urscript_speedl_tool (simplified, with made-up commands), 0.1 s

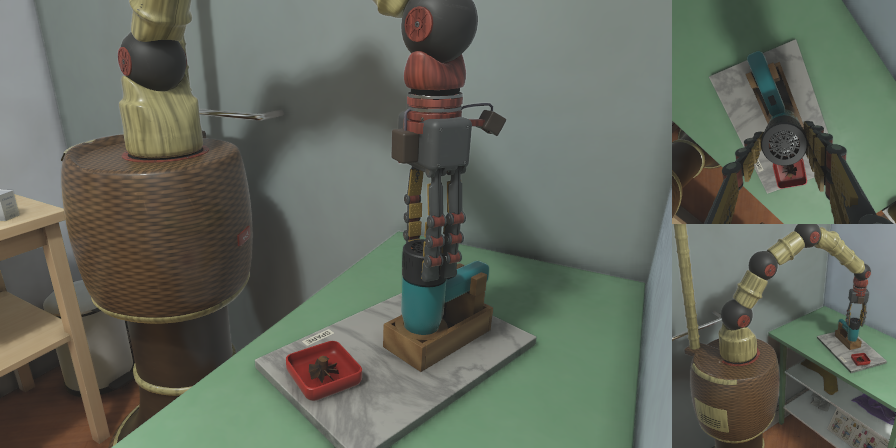R 114 267 575, 0 100 0, 33 0 -94, 57. Camera 432, -1 36 93, 100 2 0

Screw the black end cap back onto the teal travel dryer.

speedl(in_tool([0.001, 0.006, 0.003, 0.02, 0.00, 1.92]), a=5)
rq_move(160)
